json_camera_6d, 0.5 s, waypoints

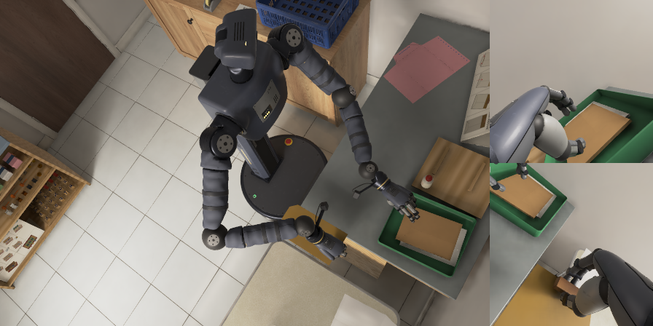R 344 320 1512, 25 35 90, 80 45 -40, 15, tips 16 30 124, 24 60 125, 7 60 125, -10 43 56, -22 42 51. L 611 196 1503, 61 68 42, -34 -25 91, 47, tips 15 -16 124, 24 -78 125, 6 -78 125, -10 -41 66, -21 -40 59. Base. Camera 2454, -25 -35 -90
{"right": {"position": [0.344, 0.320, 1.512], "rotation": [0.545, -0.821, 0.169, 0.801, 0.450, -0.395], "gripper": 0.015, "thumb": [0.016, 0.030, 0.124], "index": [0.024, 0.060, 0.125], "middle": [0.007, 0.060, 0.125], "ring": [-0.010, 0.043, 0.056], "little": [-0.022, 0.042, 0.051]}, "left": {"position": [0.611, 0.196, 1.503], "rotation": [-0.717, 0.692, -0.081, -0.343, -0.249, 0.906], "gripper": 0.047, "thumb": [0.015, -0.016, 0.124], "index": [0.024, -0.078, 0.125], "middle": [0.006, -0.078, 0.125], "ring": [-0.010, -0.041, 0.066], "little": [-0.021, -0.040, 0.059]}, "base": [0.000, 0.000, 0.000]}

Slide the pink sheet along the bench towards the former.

{"right": {"position": [0.344, 0.319, 1.512], "rotation": [0.545, -0.821, 0.169, 0.801, 0.450, -0.394], "gripper": 0.000, "thumb": [0.018, 0.049, 0.118], "index": [0.022, 0.051, 0.122], "middle": [0.006, 0.052, 0.122], "ring": [-0.010, 0.043, 0.055], "little": [-0.021, 0.041, 0.051]}, "left": {"position": [0.594, 0.172, 1.478], "rotation": [-0.728, 0.682, -0.071, -0.398, -0.336, 0.854], "gripper": 0.083, "thumb": [0.015, 0.006, 0.124], "index": [0.024, -0.098, 0.125], "middle": [0.006, -0.100, 0.125], "ring": [-0.010, -0.041, 0.066], "little": [-0.022, -0.040, 0.058]}, "base": [0.000, 0.000, 0.000]}
